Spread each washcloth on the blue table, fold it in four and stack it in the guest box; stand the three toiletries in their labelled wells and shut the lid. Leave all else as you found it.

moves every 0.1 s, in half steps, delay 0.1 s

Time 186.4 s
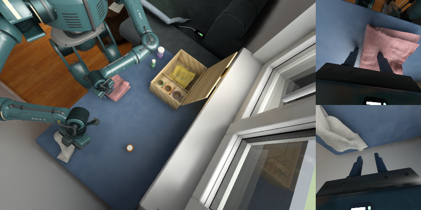C570 R436682252468585458580500440036e380625285 L463707331509599512560486579055e515645373

L500502500498500501492
L501502502
L501502502498500501491
L503504503
L503504503498500501490
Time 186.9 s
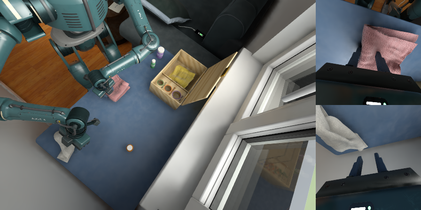C570 R436682252468585458580500440036e380625285 L463707331509599511560486579039e516645374

L504504505500500500490
L504502505500500500490
L504504505498500501490
L503504503498500501490
L504504505500500500490
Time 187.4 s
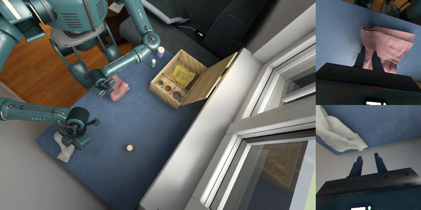C570 R436682252468585458580500440036e380625285 L464707332508599511560486579018e517645375

L504506505500500500491
hold
L501506504500500500493
L501506504500500500493
L503508503500500500493
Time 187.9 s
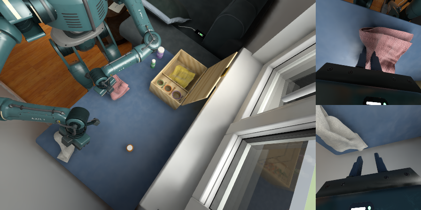C570 R436682252468585458580500440036e380625285 L465706333509599511560486579013e518645375

hold
hold
hold
L505494506
L508482509
L510468512e519482505
